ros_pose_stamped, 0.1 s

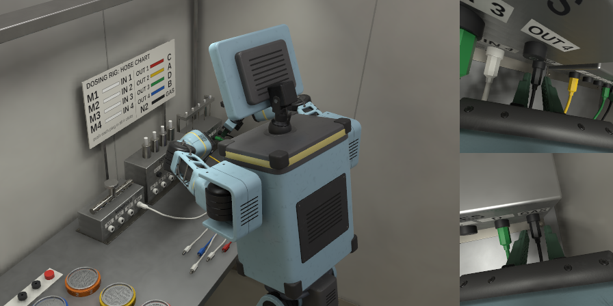R 701 -427 73, 53 -5 -85, 28 -93 23, 27. L 613 -143 63, 58 -21 -79, 27 -86 43, 20. Base. Camera -768 1066 1218, 59 -62 -51, -70 -71 4
right_pose: {position: {x: 0.7014, y: -0.4273, z: 0.0727}, orientation: {x: 0.946, y: 0.171, z: 0.265, w: 0.072}}
right_gripper: {position: 0.0272}
left_pose: {position: {x: 0.6129, y: -0.1433, z: 0.0629}, orientation: {x: 0.925, y: 0.196, z: 0.276, w: 0.174}}
left_gripper: {position: 0.0202}
base: {forward: 0.0000, left: 0.0000, turn_left: 0.000}

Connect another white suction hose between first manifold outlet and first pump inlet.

right_pose: {position: {x: 0.6853, y: -0.4260, z: 0.0977}, orientation: {x: 0.948, y: 0.161, z: 0.267, w: 0.070}}
left_pose: {position: {x: 0.5903, y: -0.1339, z: 0.0964}, orientation: {x: 0.925, y: 0.195, z: 0.277, w: 0.174}}
